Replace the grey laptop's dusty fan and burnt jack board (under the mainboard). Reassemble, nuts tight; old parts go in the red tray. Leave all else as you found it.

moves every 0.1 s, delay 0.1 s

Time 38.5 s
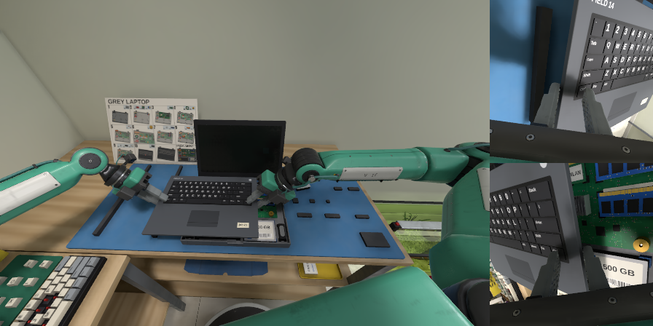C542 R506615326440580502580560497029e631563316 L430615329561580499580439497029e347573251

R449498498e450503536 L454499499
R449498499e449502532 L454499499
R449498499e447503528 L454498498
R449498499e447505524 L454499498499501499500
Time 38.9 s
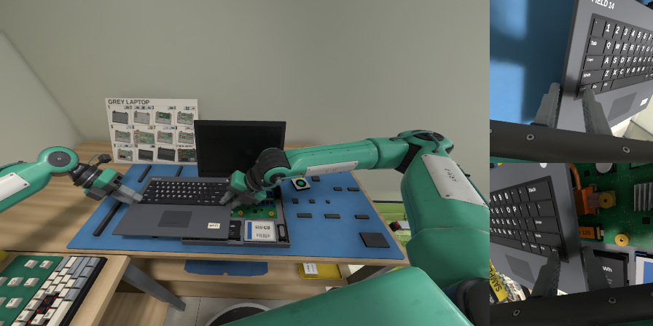C542 R485615326440580502580560496029e610565331 L409615329561579499579439497029e344572242

R449497499e447504520 L454498499
R450498499e448504516 L455499499500500500500
R450497498e448504513 L455498499
R450497498e449504510 L455498499
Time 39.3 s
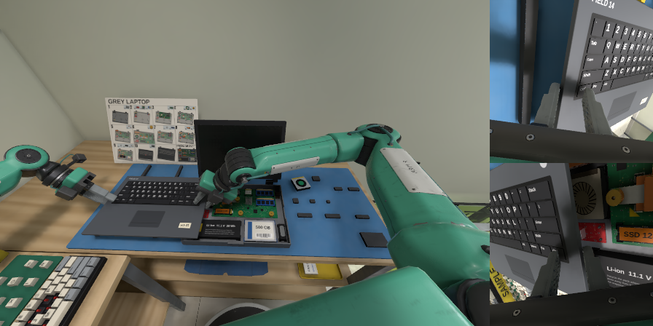C542 R464616326440580502580560496029e588566340 L388615329561579498579439498029e343571237

R452498499e452502507 L457499499
R459500499e460503504 L463501499
R467504499e469507502 L472505499
R479511499e479510500 L484512499
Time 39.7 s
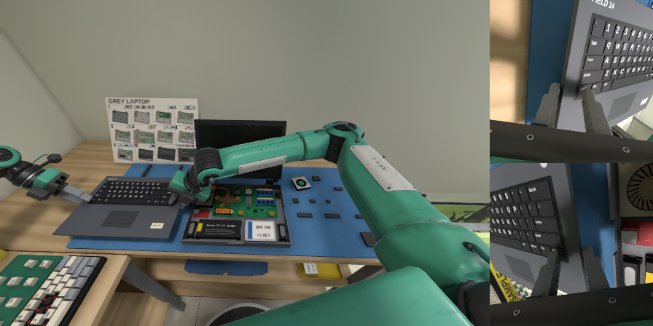C542 R444616326440580502580560496029e568566344 L368615329561579499579439498029e343570236

R489518499 L494519499
R495520500 L500521499
R498520499 L503519499
R499514500 L504514500
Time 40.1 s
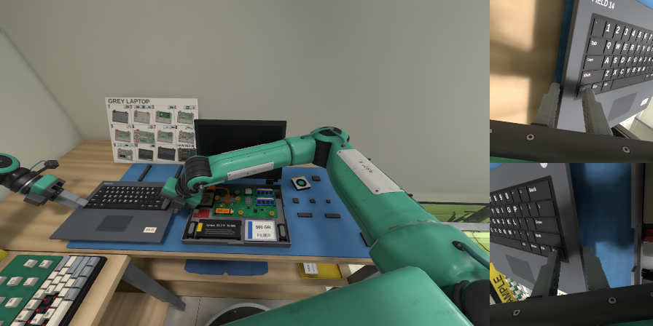C542 R438623326440580502580560496029e562571343 L363623328561579499579439498029e343572237

R500509499500500502500 L503509500500500499500
R502503499 L501504499
R503500499 L500501499
R503500500 L498499499
